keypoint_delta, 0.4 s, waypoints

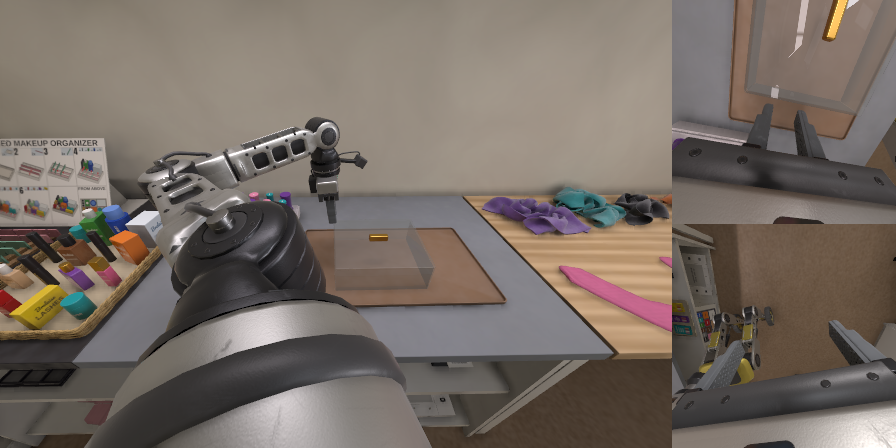R 361 49 -401, 0 100 0, 32 0 -95, 110. L -10 329 503, 10 99 0, 2 0 -100, 29. Base. Head 71 36. Camera 1273, 0 58 81, 100 0 0

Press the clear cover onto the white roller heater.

R500500500 L636507466475501500475501500 B500500500
